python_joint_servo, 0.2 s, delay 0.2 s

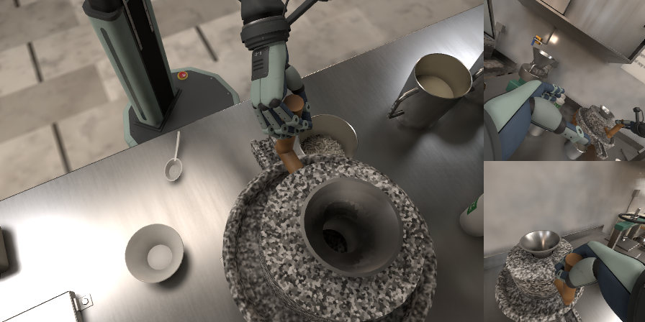R joints 151 -16 -30 117 9 0 100, 526 -436 325, 70 -11 -71, -15 -99 0, 0, tips 12 36 102, 18 44 104, 4 46 104, -10 59 101. L joints 138 38 22 98 -41 -14 27, 557 71 417, -16 -98 -12, -99 16 0, 81, tips 13 10 103, 18 -89 104, 3 -89 105, -11 -90 102. Torso joints 755. Camera 535 -717 768, -15 40 -91, 94 33 -1
right.servo_j([2.639, -0.271, -0.525, 2.034, 0.166, 0.001, 1.752])
right.gripper.move(0.000)
right.move_thumb(0.012, 0.036, 0.102)
right.move_index(0.018, 0.044, 0.104)
right.move_middle(0.004, 0.046, 0.104)
right.move_ring(-0.010, 0.059, 0.101)
left.servo_j([2.403, 0.656, 0.383, 1.705, -0.713, -0.251, 0.465])
left.gripper.move(0.081)
left.move_thumb(0.013, 0.010, 0.103)
left.move_index(0.018, -0.089, 0.104)
left.move_middle(0.003, -0.089, 0.105)
left.move_ring(-0.011, -0.090, 0.102)
torso.move(0.755)

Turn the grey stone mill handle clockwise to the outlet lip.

right.servo_j([2.644, -0.275, -0.524, 2.037, 0.165, -0.002, 1.753])
right.move_thumb(0.014, 0.040, 0.101)
right.move_index(0.017, 0.040, 0.102)
right.move_middle(0.004, 0.042, 0.103)
right.move_ring(-0.009, 0.050, 0.098)
left.servo_j([2.405, 0.659, 0.381, 1.708, -0.714, -0.254, 0.464])
